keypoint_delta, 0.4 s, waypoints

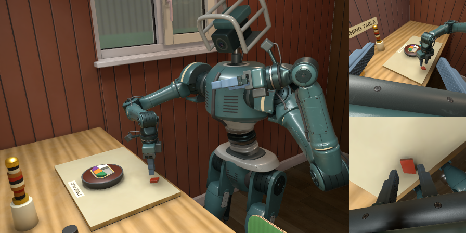R -124 575 1109, 0 100 0, 1 0 100, 33. L 129 195 849, -86 22 46, 50 24 83, 110. Base. Camera 649, -2 31 95, 100 6 0

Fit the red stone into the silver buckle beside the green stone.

R508519500501500500499500500 L500500500 B500500500
